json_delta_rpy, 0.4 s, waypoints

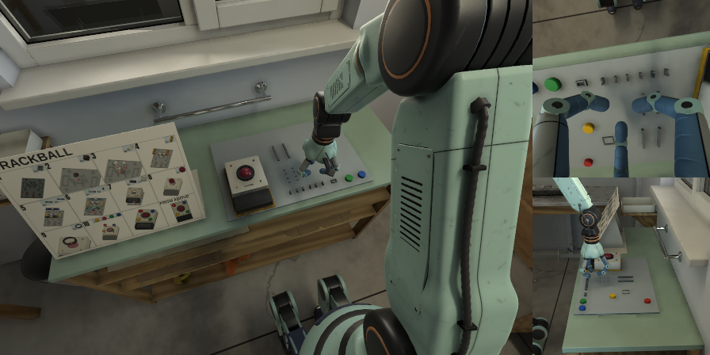R 418 -83 65, 0 1 -100, 62 79 0, 34, tips 0 -26 133, 21 12 131, -21 12 131. Base. Head -17 57. Camera 46 189 698, 52 -16 -84, -30 -95 0

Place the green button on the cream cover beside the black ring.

{"arm": {"position": {"x": -33.0, "y": -112.4, "z": -27.4}, "rotation": {"roll": 0.0, "pitch": 0.1, "yaw": -4.1}, "grip": 0.26, "thumb": {"thumb_x": 0.0, "thumb_y": -0.7, "thumb_z": 0.5}, "index": {"index_x": 1.6, "index_y": 1.2, "index_z": 1.6}, "middle": {"middle_x": -1.6, "middle_y": 1.2, "middle_z": 1.6}}, "base": {"forward": 0.1, "left": 0.0, "turn_left": 0.0}}
